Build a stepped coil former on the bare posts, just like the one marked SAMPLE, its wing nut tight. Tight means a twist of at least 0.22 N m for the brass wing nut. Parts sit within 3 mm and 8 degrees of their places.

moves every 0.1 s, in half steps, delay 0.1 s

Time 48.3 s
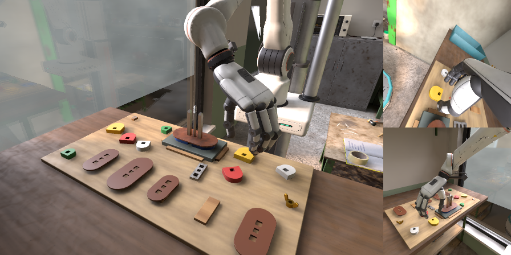C529 R537579377499600500579501439065t521523676i530610678m505610678r482610673l461613655e566465464

R503516501
hold
hold
hold
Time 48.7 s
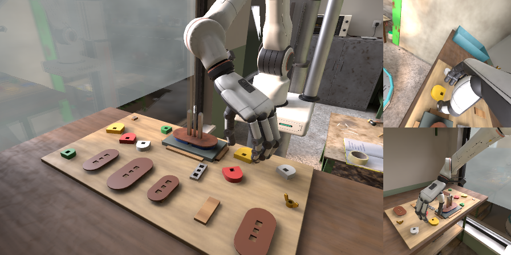C529 R538582376500600500581500441065t521523676i530610678m505610678r482610673l461613655e563466461

hold
Rt500503500i500497500m500497500r500497500l500498500
R501502504t500502500i500499500m500499500r500496500l500496500
R500504506t500507500i500496500m500498500
R501504508500498500500t500503500m500497500
R501504508t500505500i500497500
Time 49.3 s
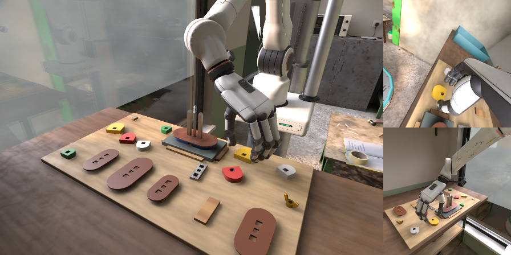C529 R538583377500600500581500441061t521526676i530608678m505608678r482607673l461609655e563466461

R500504506t500499500
R500504506
R500508504
R499510503
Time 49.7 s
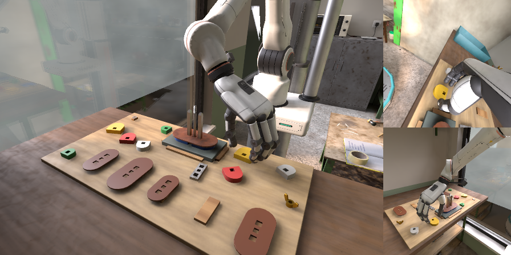C529 R538584378500600500581500442056t521528676i530605678m505605678r482606673l461609655e563466461

R501510502
R501508502
R501508502
R501506502
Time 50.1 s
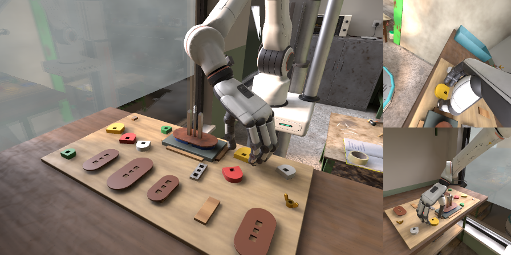C529 R538587378500600500581500442056t521528676i530605678m505605678r482606673l461609655e562467460

R501506502
R501506502
R501506502
R501504502498500501500
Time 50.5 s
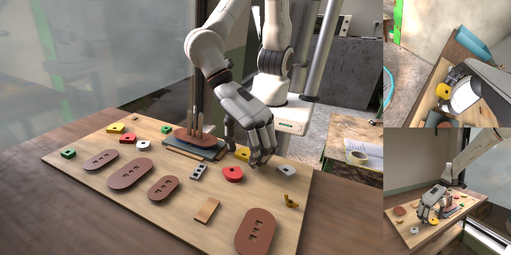C529 R538588378500600500581500442056t521528676i530605678m505605678r482606673l461609655e562467459

R501498502500500500500
R499498503500500500500
hold
hold
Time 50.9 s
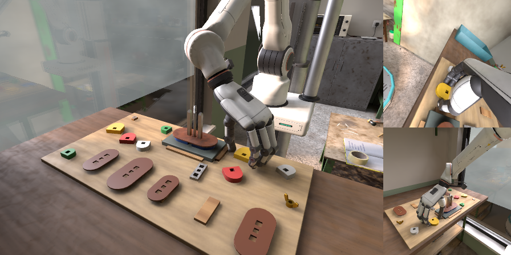C529 R538589378500600500581500442056t521527676i530605678m505605678r482606673l461609655e562467459

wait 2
Rt500501500i500498500m500498500r500498500l500499500
Rt500506500i500495500m500495500r500494500l500494500
Rt500509500m500495500l500496500
Rt500504500i500495500m500495500r500494500l500496500
Rt500498500i500499500m500499500r500495500l500496500
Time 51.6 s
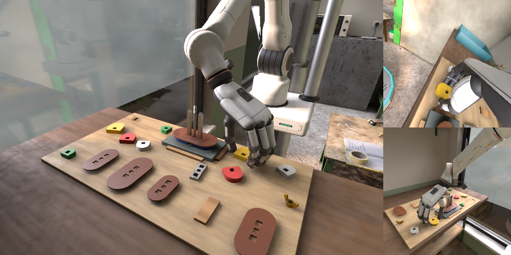C529 R538589378500600500581500442048t522532676i530601678m505601678r482601673l461605655e562467459

Rt500504499i500497499m500498499r500495500l500494500
Rt501512498i500495499m500498499
Rt501519496i499492498m500496498
Rt501517497
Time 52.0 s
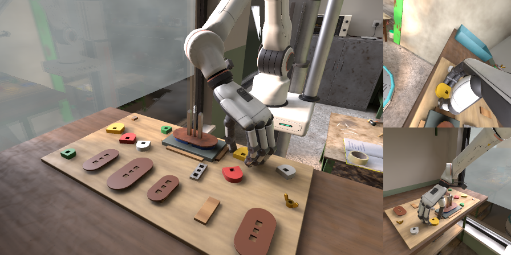C529 R538589378500600500581500442046t522532676i530600678m505600678r482596673l461599655e562467459

R501494502i499490498m501494499r500499500l500499500
R501486502i500490498
R497464503500504500500
R493442505500510500500m500494498
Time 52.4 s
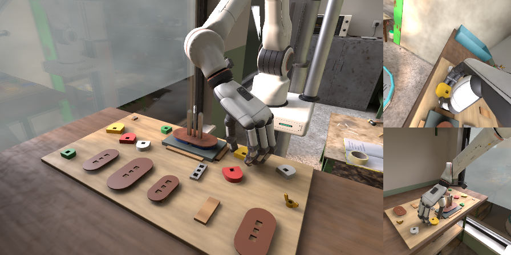C529 R538588378500600500581500442045t522534676i530600678m506600678r482595673l461598655e562467460

R484422508500524500500
R473412513500540500500
R465410516500552500500
R460412518500558500500
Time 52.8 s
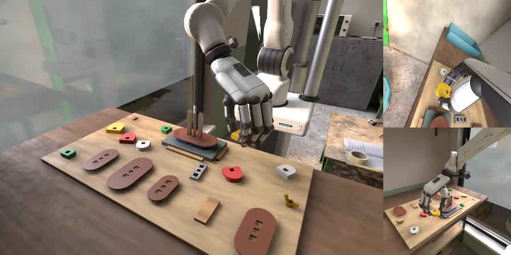C529 R533570380500600500565500424045t522534676i530600678m506600678r482594673l461598655e572462473

R458420519500560500500
R460434518501560502500
R459456516501562502500
R459478516501562502500
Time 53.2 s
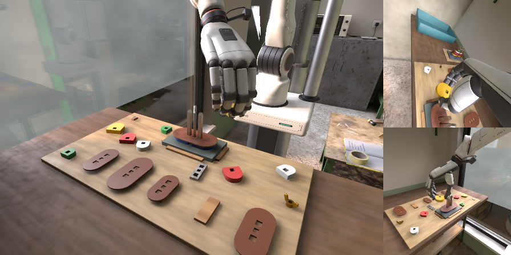C529 R525555383501600500530500405045t522534676i530600678m506600678r482594673l461598655e580460482

R458494519501560502500
R460498518499560503500
R461500515500558504500
R463500515501554504500
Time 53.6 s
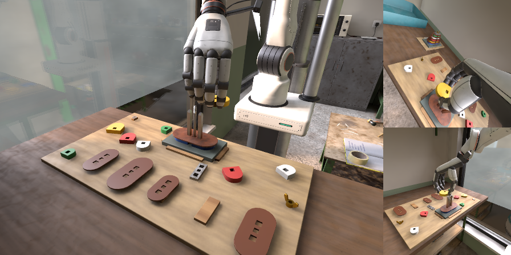C529 R515552387501600499477500403045t522534676i530600678m506600678r482594673l461598655e589460490

R470500512501544504500
R480502508501530504500
R491508504501514504500
R497514503
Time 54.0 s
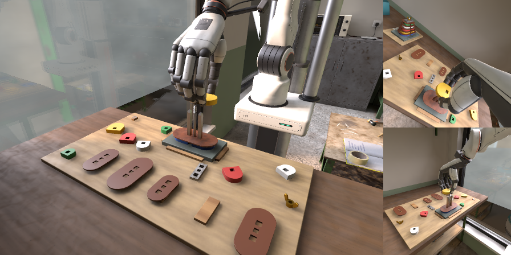C529 R509552389501600500449500414045t522534676i530600678m506600678r482594673l461598655e590460492

R501512502501500502500
R500506500
R500500500
hold
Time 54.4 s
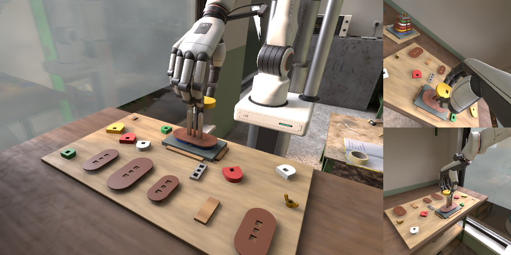C529 R509555389500600500449500414045t522534676i530600678m506600678r482594673l461598655e590460492

hold
R500504500500498500500
R500512500500496500500
R498516501500496500500
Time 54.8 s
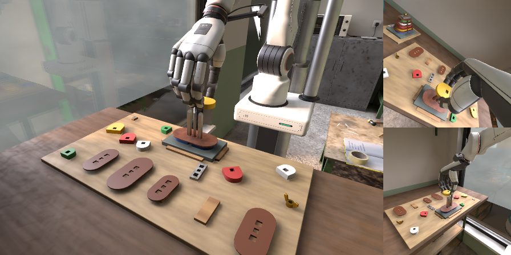C529 R509556389500600500450500413045t522534676i530600678m506600678r482594673l461598655e589460491

R500516500500496500500
R501516502
R501518502
R501520502
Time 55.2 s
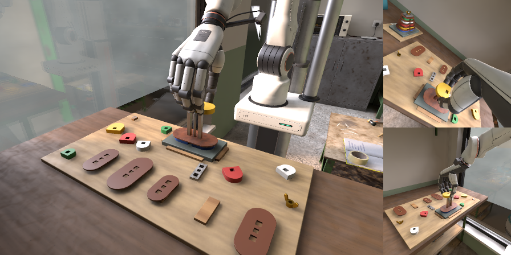C529 R509560389500600500452500412045t522534676i530600678m506600678r482594673l461598655e588460490

R501520502
R501518502
R500520500
R500524500
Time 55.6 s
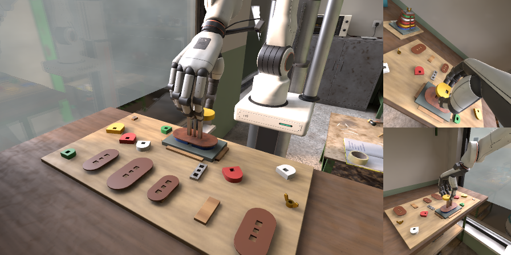C529 R509564389500600500452500412045t522534676i530600678m506600678r482594673l461598655e587460489

R501528502
R501538502
R499546503
R499546503
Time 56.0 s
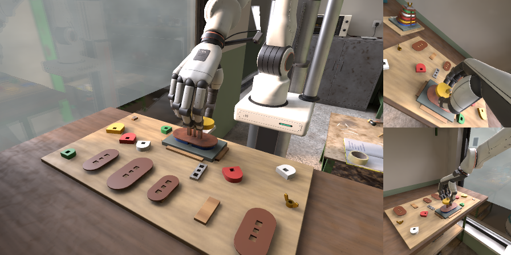C529 R509571389500600500452500412045t522534676i530600678m506600678r482594673l461598655e585460487

R500538500
R501526502
R501518502
R501512502
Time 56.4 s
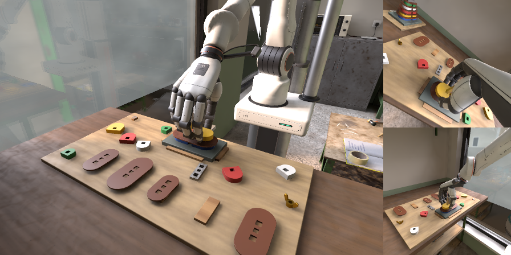C529 R509579389500600500452500412045t522534676i530600678m506600678r482594673l461598655e581460483

R501510502
hold
hold
R500500500t500513498i500492499m500495499
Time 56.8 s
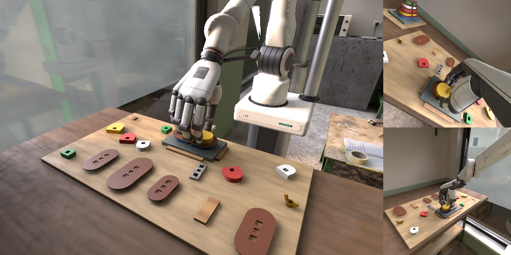C529 R509581389500600500452500412045t522534676i530600678m506600678r482594673l461598655e580460482

Rt500505499i500497499m500498499
Rt500499500i500501500m500501500
R501500502r500501500l500501500
Rt500499500i500502500m500502500r500503500l500503500
Rt500498500i500503500m500502500r500504500l500504500
Rt500495500i500505500m500505500r500506500l500506500
Rt500493500i500506500m500506500r500511500l500511500
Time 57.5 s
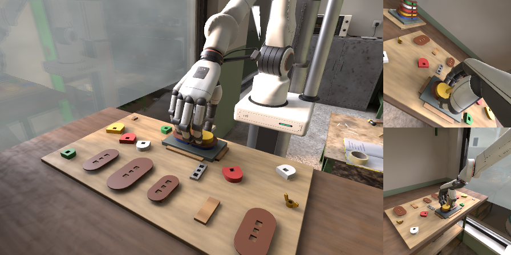C529 R509581389500600500452500412050t522531676i530603678m505602678r482597673l461600655e580460482

Rt500495500i500503500m500506500r500510500
hold
Rm500501500
Rm500499500
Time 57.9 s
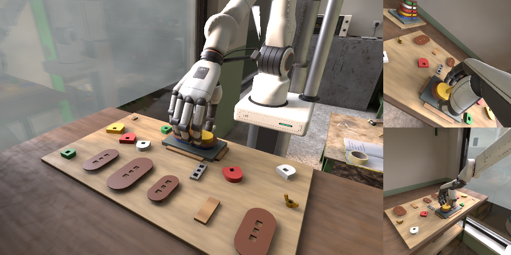C529 R509581389500600500452500412061t521525676i530607678m505609678r482609673l461611655e580460482

R500496500
R498484501
R494466502500502500500
R478442509500512500500
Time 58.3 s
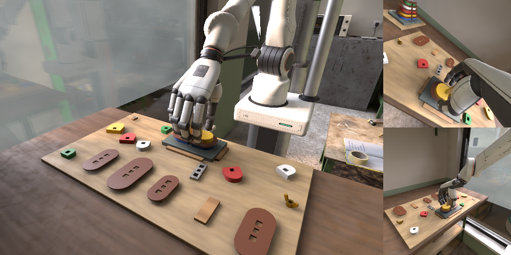C529 R509579389500600500452500412061t522525676i530607678m505608678r482609673l461611655e581460483

R456420515500522500500
R430412524500534500500
R404410529500546500500
R393428534502552499500
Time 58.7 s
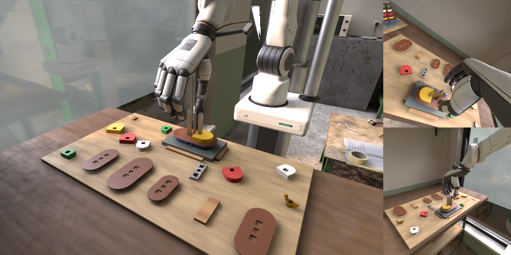C529 R497562393500600499435499424061t522525676i530607678m505608678r482609673l461611655e585460487

R389450535503554501500
R389478535503556501500
R387502536503556501500
R389534535503554503500
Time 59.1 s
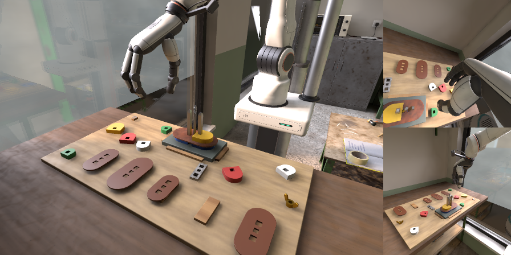C529 R473553400502600499410501457061t522525676i530607678m505608678r482609673l461611655e579460482

R387560536502554506500
R393580534501552504500
R400588531501550504500
R420588525502542506500
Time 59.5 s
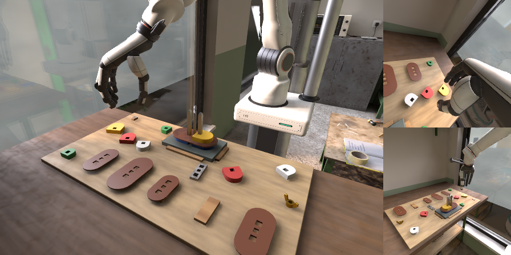C529 R447569408502600499400502501061t522525676i530607678m505608678r482609673l461611655e557466468

R445578518502528506500
R470554512501516504500
R490530506
R500512504
